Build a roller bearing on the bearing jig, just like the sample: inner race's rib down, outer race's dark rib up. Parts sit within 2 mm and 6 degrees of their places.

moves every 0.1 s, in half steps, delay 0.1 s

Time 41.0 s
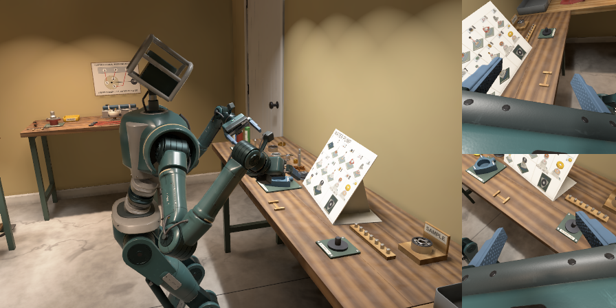C517 R539605526550557565585481451110e463630477 L519601641553537424417542462110e445641695

hold
E509499
E533496
E567491
E600487
E623484
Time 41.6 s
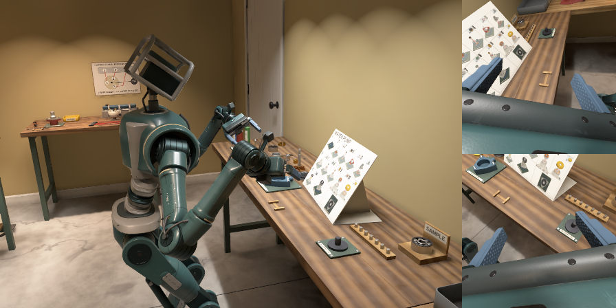C517 R539605526550557565585481451110e463630477 L519601641553537424417542462110e445641695

E633483
E627484
E605487
E571491
hold
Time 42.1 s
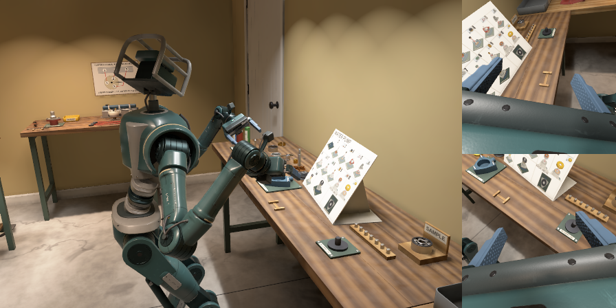C517 R539605526550557565585481451110e463630477 L519601641553537424417542462110e445641695

hold
hold
hold
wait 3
E493500
E475500
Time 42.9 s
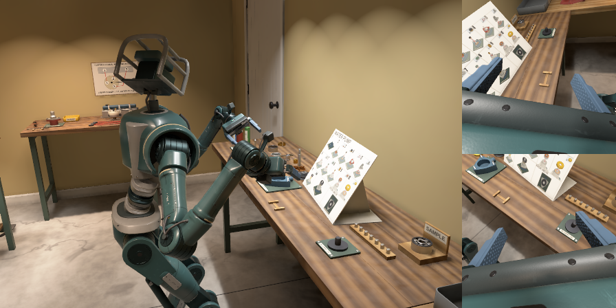C517 R539605526550557565585481451110e463630477 L519601641553537424417542462110e445641695

E447501
E417502
E388502
E365502
E347502
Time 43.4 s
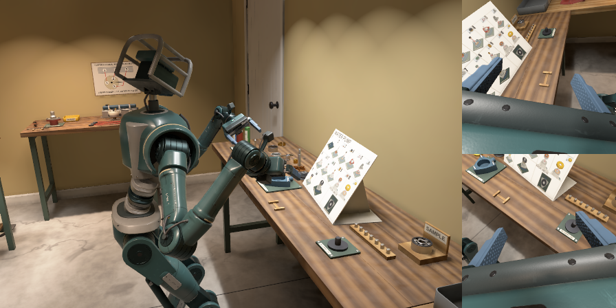C517 R539605526550557565585481451110e463630477 L519601641553537424417542462110e445641695

E338503
E335503
E341503
E354503
E375502
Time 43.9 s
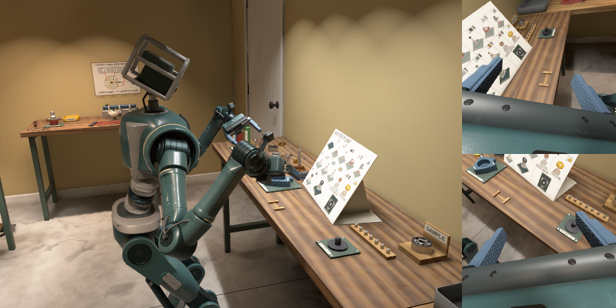C517 R539605526550557565585481451110e463630477 L519601641553537424417542462110e445641695

E401502
E432501
hold
hold
hold
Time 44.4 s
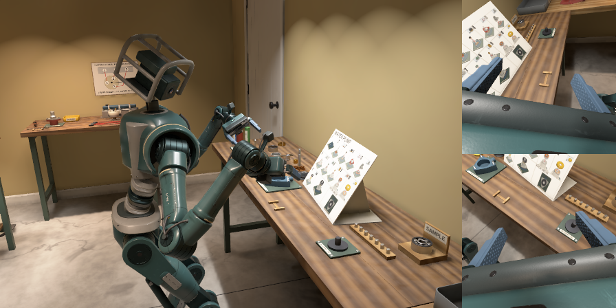C517 R539605526550557565585481451110e463630477 L519601641553537424417542462110e445641695

hold
hold
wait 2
L498502508499496503460
L495506516497490504500
L491510528497482506500
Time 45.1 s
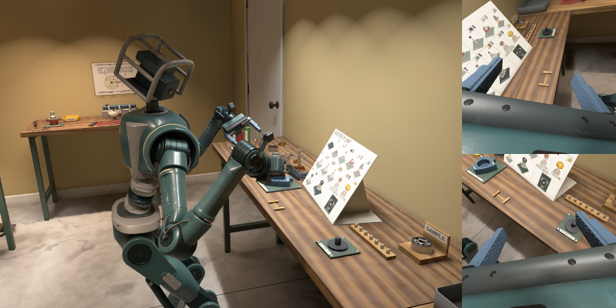C517 R539605526550557565585481451110e463630477 L519602642555537425418540459100e443641695

L488512539497474511500
L485514547495470512500
L485516552495468512500
L484518553494468515500
L483518551494468515500
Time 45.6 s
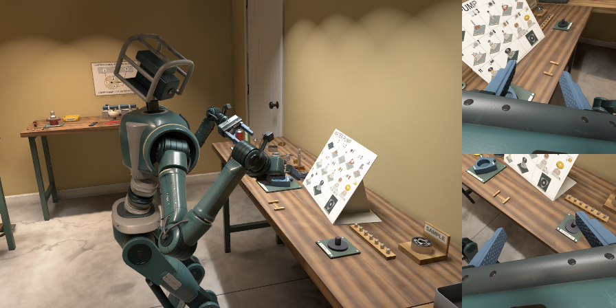C517 R539605526550557565585481451110e463630477 L515606654568540439427531439070e431643699

L484518553496466514500e463506503
L484516553496466514500
L484516553493468513500
L482518554493468513500
L486518556494468515500
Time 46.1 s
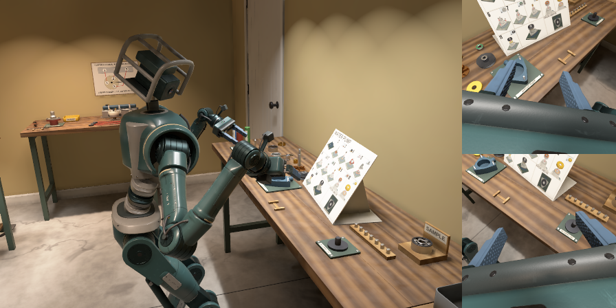C517 R539605526550557565585481451110e463630477 L511610668578547459447518417070e421644700

L488518560496468514500
L489518561496466514500
L486518561496466514500
L484518557494468515500
L481518556493468513500e487500501
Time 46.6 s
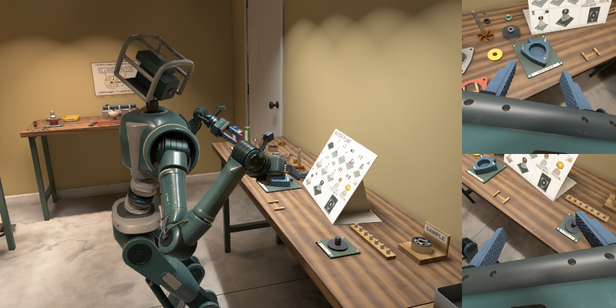C517 R539605526550557565585481451110e463630477 L507615685581556482473509404070e415642702

L480518555495466512500e488500500
L478518551496466514500e488496502
L475518549494468515500
L472518548494468515500
L471518546496466514500
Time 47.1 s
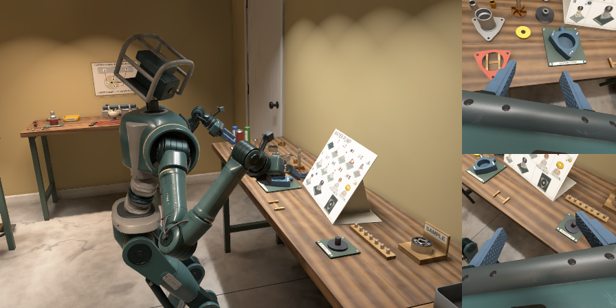C517 R539605526550557565585481451110e463630477 L501620699575566503503501400070e411641703

L470518544496466514500
L471518546494468515500e481482515
L473518550493468513500e476470523
L476518550493466513500e473462529
L476518550496468514500e474458531
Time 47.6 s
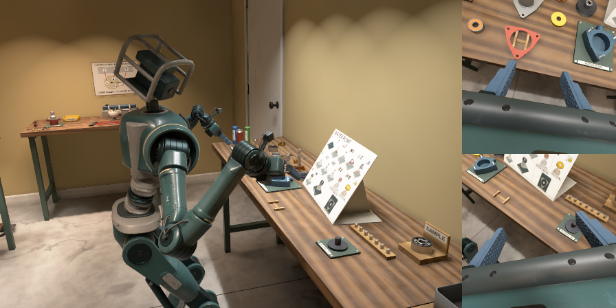C517 R539605526550557565585481451110e463630477 L494625712562576521534498406070e405635707

L477516549496470514500e477456529
L481514543495472512500e480458525
L485510531496480509500e483466519
L488506520498486505500e489476513
L494504510e492488507
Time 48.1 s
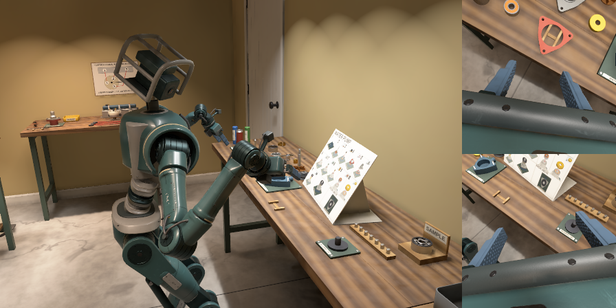C517 R539605526550557565585481451110e463630477 L489629723547583531555500417070e401625713

hold
hold
hold
E507500
E527500
E558500
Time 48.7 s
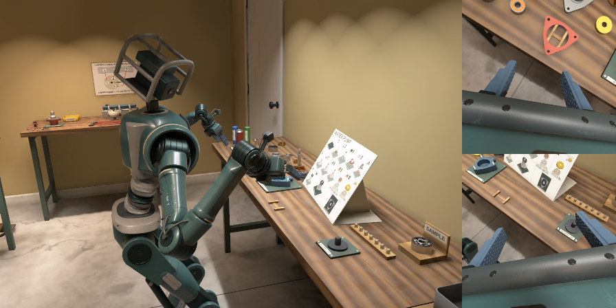C517 R539605526550557565585481451110e463630477 L488630724546583532557500418070e400625714

E591500
E619500
E639500
E648500
E644500
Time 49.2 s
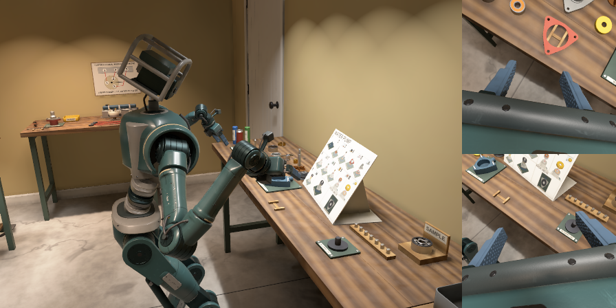C517 R539605526550557565585481451110e463630477 L488630724546583532557500418070e400625714

E629500
E604500
E570500
hold
hold
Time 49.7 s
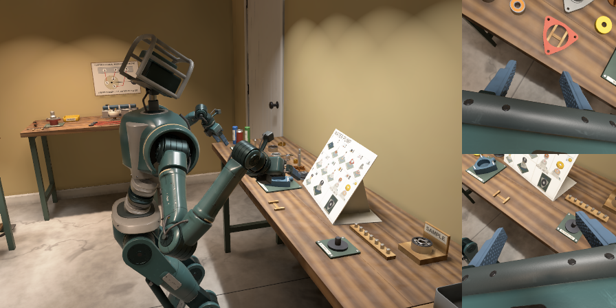C517 R539605526550557565585481451110e463630477 L488630724546583532557500418070e400625714

hold
hold
hold
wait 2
Re506506505
Re517518517
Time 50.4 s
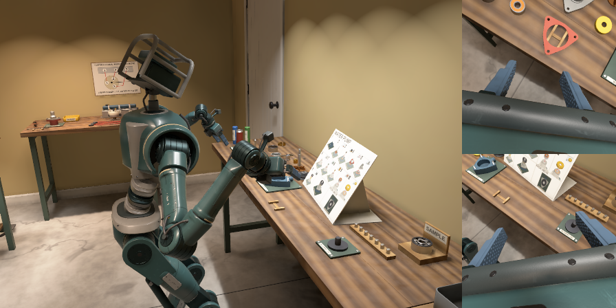C517 R539605526550557565585481451110e464631477 L488630724546583532557500418070e400625714

Re525526526
Re530528530
Re531526531
R499502502500500500460e527520527 L503500500500498500507
R499504514499502502460e509506508 L512500502500494500500
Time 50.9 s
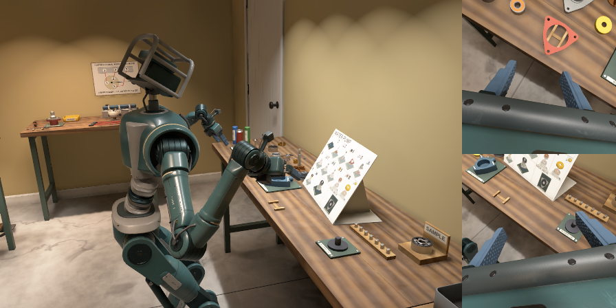C517 R539605526550557565585481451110e471637485 L488630724546583532557500418071e400625714

R498508534497502503460e499496494 L523500506500490500500
R493514562496502507460e504492493 L544500513501480498500e537462528
R494516583495504509462 L560500518501470498500e560462528
R504518593494504508500 L568500522501466498500e581478518
R514520597495504509500 L572502520501466496500e590490507
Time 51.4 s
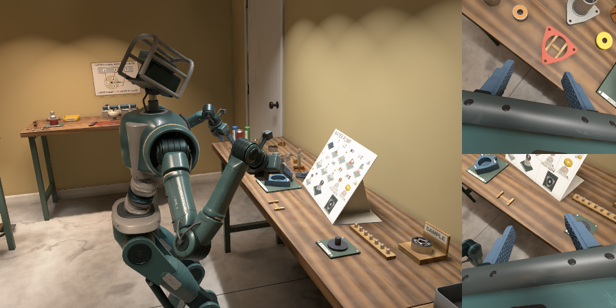C517 R538609544549562561585484449065e474633483 L501630727538582542573501432077e414618719

R519520596495504509500 L567500516503468497500e584492502
R519518593495504509500e567440491 L560500515501470498500e577488498
R512518593495504509500e578460515 L545500511501478498500e557488497
R504518596495504509500e585482544 L529500508501488498500e534492497
R493516603496504507500e591502572 L516500506501494498500e518496497
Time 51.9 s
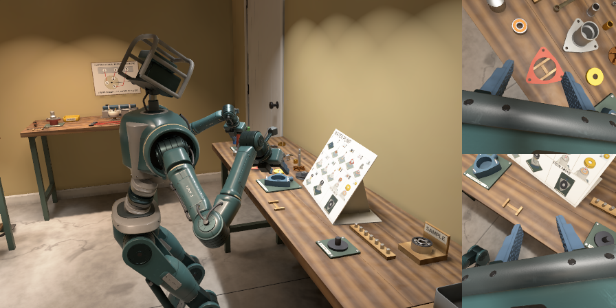C517 R542614567545569556584488447054e493622484 L515630730529581551587501450077e432616718

R482518610495504509500e591518598 L507500501
R468520611494504511500e582526614
R456520604494504511500 L500500500500500500500
R456520598494504511500e554504604
R468520598494504511500e551486596
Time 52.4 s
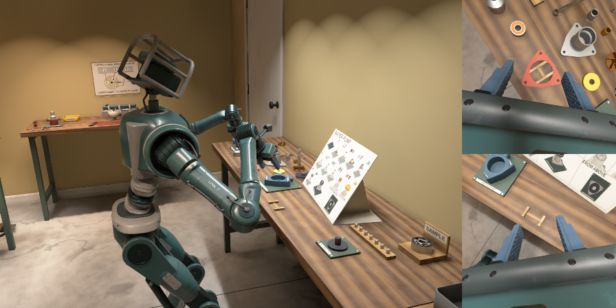C517 R534619595541576550583493444054e514626513 L516629731528581552588500452077e433615718

R479520602494504511500e547472591
R485522604494504511500e538474593
R488522606494504511500e530470592
R488522606495504512500e519474596
R489520602495502512500
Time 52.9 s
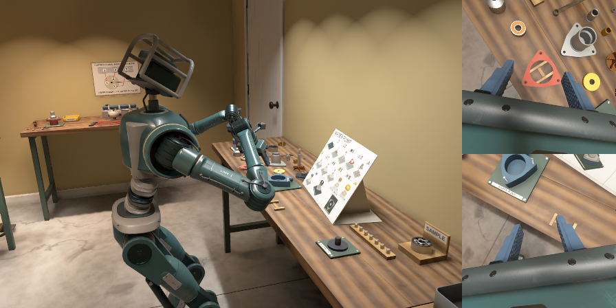C517 R530625624536583543581496441054e524618539 L516629731528581552588500452077e433615718

R490518598495502509500
R491516583496502507500
R493512559498502506500
R498506534499502504500
R499502514
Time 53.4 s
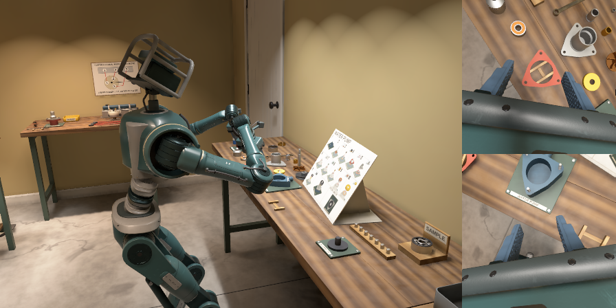C517 R527629645531587539579499439054e522616558 L516629731528581552588500452077e433616718

hold
hold
hold
hold
B502503500
B504507499
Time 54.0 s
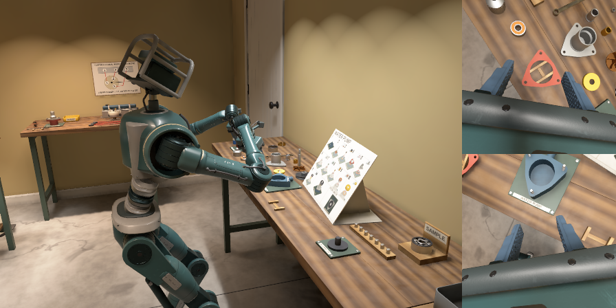C517 R527630646531587539579500439054e522616559 L516629731528581552588500452077e433616719

B506511498
B508514498
B511517498
B513521497
B514524497
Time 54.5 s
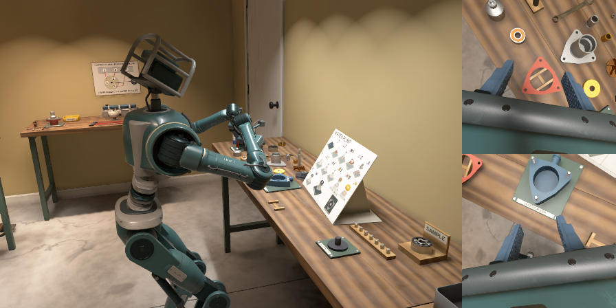C517 R529629653531587539579500438054e524616567 L519629738529581552587500451077e437615728

B515526497
B517529496
B519531495
B520533495
B521535496
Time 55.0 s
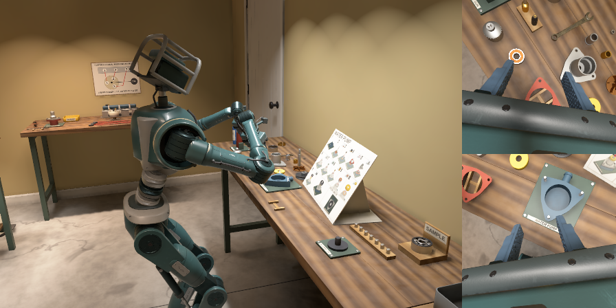C517 R534630669531587538578500437054e528616584 L525629755529581551587500450077e443615746

R500500500 B522537496
B523538495
B523538494
B523538495
B523538495
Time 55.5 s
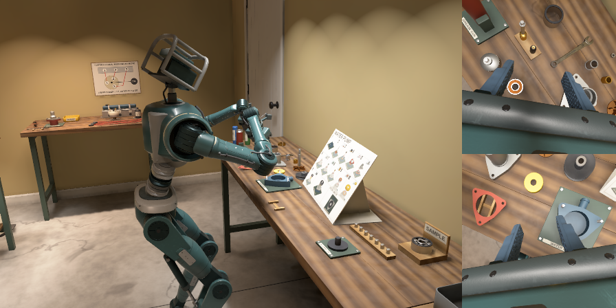C517 R541630690532587538576500436054e533616605 L534629776530581550586500448077e451615769

B523538495
B522538495
B522537495
B521535495
B520533495
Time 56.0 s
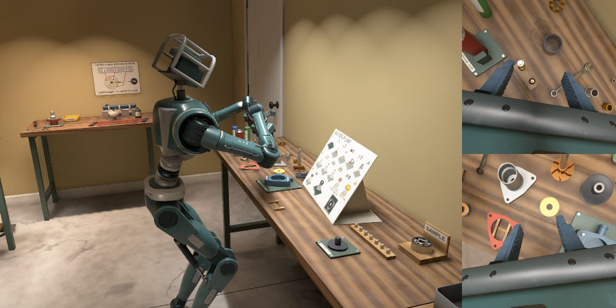C517 R549630714533587537575500434054e538616626 L543630799531581550584500447077e459615792

B519531496
B517529496
B516526497
B514523497
B512521497
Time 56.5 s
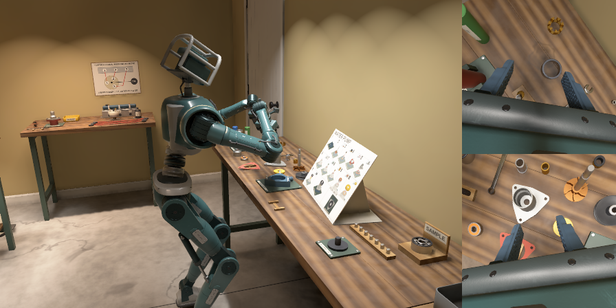C517 R554630729533587536574500433054e543616642 L550630815532581549584500445077e466615808

B510518497
B508514498
B506510499
B504506499
hold
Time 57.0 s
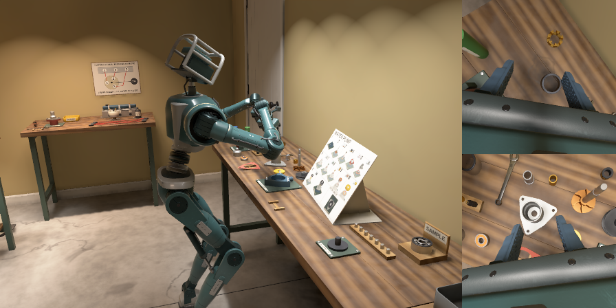C517 R557630736534587536574500432054e545616649 L553629822532581549583500445077e469616816

hold
hold
hold
hold
R508500510 L510502510e503492502
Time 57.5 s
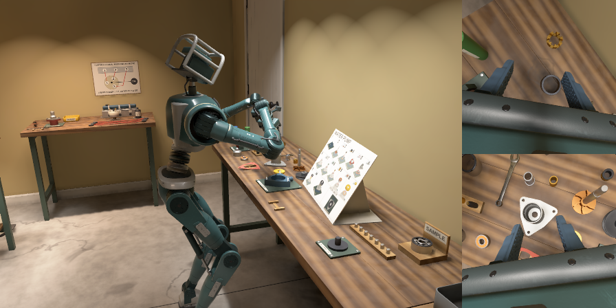C517 R557630736534587536574500432054e545616649 L553629822532581549583500445077e469616816

R517502524 L525502520e510476507
R533504547 L545504536e521470505
R547504566 L561506552e538476494
R554506576 L573510560
R556510580502498501500 L576518562
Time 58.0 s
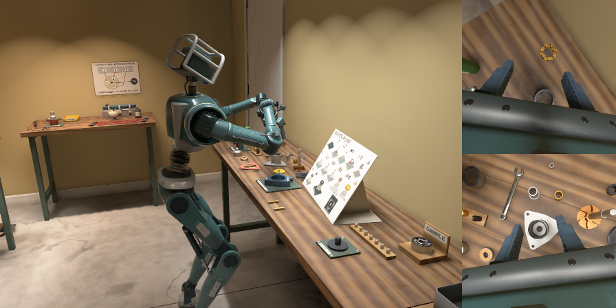C517 R567631750534587536574499432054e544611660 L566631833532581549583501445077e477610815

R553522578 L569534555
R549536570 L556548546
R539552553 L541560533
R525562537 L525568520
R514568522 L513574509500498500500
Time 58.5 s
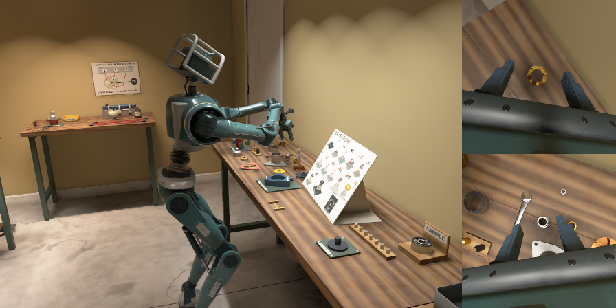C517 R578642766533587536574500433054e538607675 L580644843532581549583501445077e488611809

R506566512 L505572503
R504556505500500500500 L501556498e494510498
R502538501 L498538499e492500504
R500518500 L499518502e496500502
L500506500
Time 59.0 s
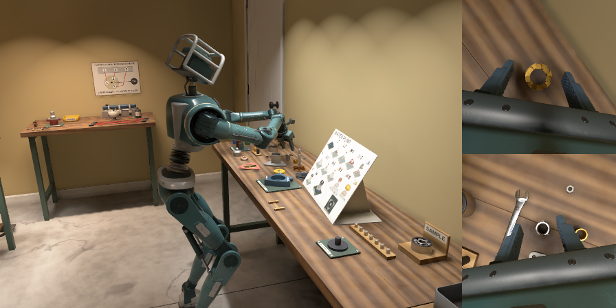C517 R580654767533587536574500433054e536612677 L580657844532581550584500446077e488614808

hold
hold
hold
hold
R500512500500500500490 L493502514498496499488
